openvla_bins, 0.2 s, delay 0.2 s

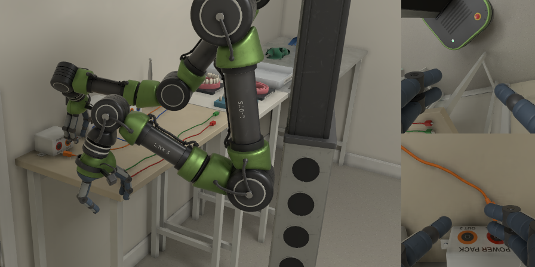R -411 7 1750, -11 91 40, -39 34 -86, 38, tips 0 -27 145, 12 26 147, -12 29 147. L -219 159 1255, 16 78 60, -83 44 -34, 59, tips 0 39 145, 12 -37 147, -12 -37 147. Base. Camera 769, 5 -92 -39

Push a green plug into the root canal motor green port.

144 132 115 132 88 112 84 128 128 128 128 128 128 128 128 128 128 128 128 128 128 128 120 128 128 128 128 128 128 128 128 128 128 128 128
